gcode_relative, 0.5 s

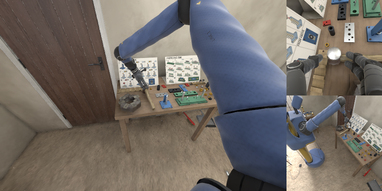R 878 -219 912, 15 -48 -86, -98 2 -19, 68, tips 0 -46 177, 15 44 178, -15 44 178. Base. Head -14 38. Camera 141 -24 1381, 76 -19 -62, -24 -97 0

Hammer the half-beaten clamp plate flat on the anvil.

G91 G1 X3.4 Y1.5 Z46.5 A-0.6 B-0.3 C1.5 S68.3
